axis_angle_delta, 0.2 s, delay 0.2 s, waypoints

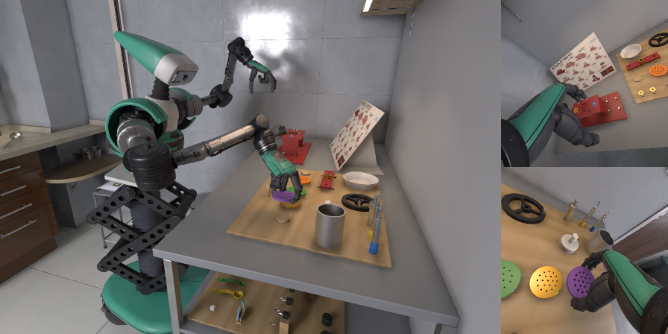R 551 -313 75, 0 0 -100, 73 -69 0, 65, tips 15 6 124, 23 85 125, 6 86 125, -10 42 56, -22 41 51. L 472 240 331, 5 0 -100, -100 0 -5, 79, tips 15 0 124, 23 -93 125, 6 -94 125, -10 -40 66, -21 -39 60. Base. Camera 488 -1084 447, -5 94 -35, 100 5 0

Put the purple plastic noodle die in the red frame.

right position: 2.5 9.1 2.0; rotation: -0.02 0.05 1.00 4.2; gripper: 5.0; thumb: 0.1 1.5 -0.1; index: -0.1 -0.8 0.0; middle: 0.0 -0.8 -0.1; ring: 0.0 0.0 0.0; little: 0.0 0.0 0.0
left position: 0.1 0.1 0.0; rotation: -0.67 0.73 -0.13 0.1; gripper: 8.0; thumb: 0.0 0.0 0.0; index: 0.0 0.0 0.0; middle: 0.0 0.0 0.0; ring: 0.0 0.1 -0.1; little: -0.1 -0.1 -0.1
base: 0.0 0.0 0.0
